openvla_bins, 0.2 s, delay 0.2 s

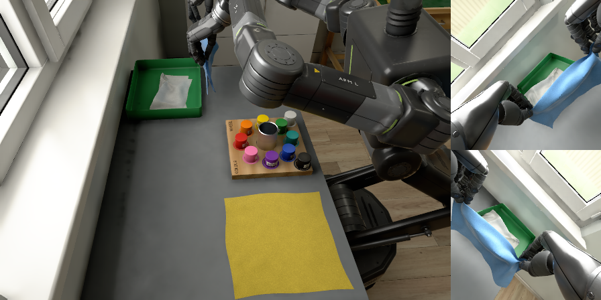R -78 -419 1046, 0 68 74, -96 21 -19, 0, tips 14 38 126, 21 51 126, 4 51 126, -12 47 122, -28 49 109. L -63 -269 910, 0 67 74, 99 9 -9, 0, tips 16 -41 125, 22 -53 126, 5 -47 125, -12 -48 122, -27 -49 110. Base. Camera 687, 0 -67 -74

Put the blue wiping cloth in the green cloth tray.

113 135 133 128 128 128 0 128 128 128 128 128 128 128 128 128 128 128 128 128 128 128 113 135 133 128 128 128 1 128 128 128 128 128 128 128 128 128 128 128 128 128 128 128 128 128 128
